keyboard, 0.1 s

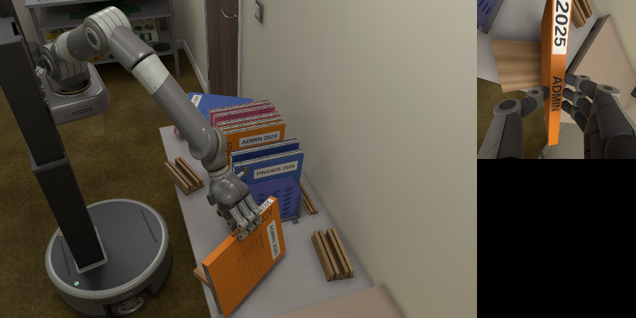R 19 925 727, 34 89 -30, 68 -45 -58, 21, tips 0 -24 175, 30 20 178, 0 21 178, -30 20 178. Base. Camera 1181, 1 67 74, 100 -1 0

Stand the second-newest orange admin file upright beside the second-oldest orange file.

> a5 r6 s2 i3 j3 x15 index 0 -1 0
